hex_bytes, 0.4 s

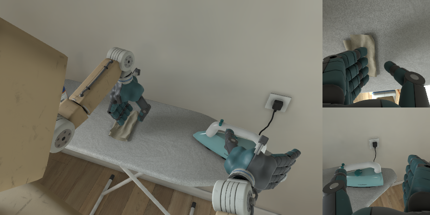R 307 621 466, 52 37 77, 81 5 -58, 156, tips 0 -97 180, 43 93 184, 14 93 184, -14 93 184, -43 93 184. L -102 751 735, 10 99 -4, 94 -11 -32, 43, tips 0 36 180, 43 -33 184, 14 -33 184, -14 -33 184, -43 -33 184. Camera 1702, 2 69 72, 100 -2 0

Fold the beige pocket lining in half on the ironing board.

8017FC7FB7FF80080000080080080080080080080080080080080080080080080081B7B4969800800801B8E800800800800800800800800800800800800800800800
